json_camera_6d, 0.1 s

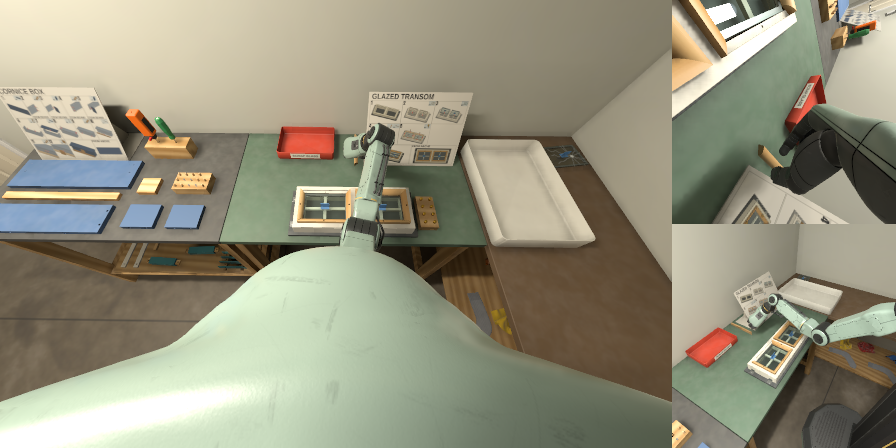R 105 -298 973, 33 -14 93, -94 -8 33, 11, tips 19 35 149, 21 77 150, 8 53 90, -14 49 80. Base. Head 0 62. Camera 814, 0 -47 -88
{"arm": {"position": [0.105, -0.298, 0.973], "rotation": [-0.027, 0.987, 0.156, -0.942, -0.077, 0.326], "gripper": 0.011, "thumb": [0.019, 0.035, 0.149], "index": [0.021, 0.077, 0.150], "middle": [0.008, 0.053, 0.090], "ring": [-0.014, 0.049, 0.080]}, "base": [0.000, 0.000, 0.000], "head": [0.001, 1.081]}

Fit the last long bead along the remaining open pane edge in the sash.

{"arm": {"position": [0.099, -0.316, 0.996], "rotation": [0.083, 0.974, 0.211, -0.954, 0.017, 0.299], "gripper": 0.011, "thumb": [0.019, 0.035, 0.149], "index": [0.021, 0.078, 0.150], "middle": [0.007, 0.052, 0.090], "ring": [-0.014, 0.049, 0.079]}, "base": [0.000, 0.000, 0.000], "head": [0.000, 1.081]}
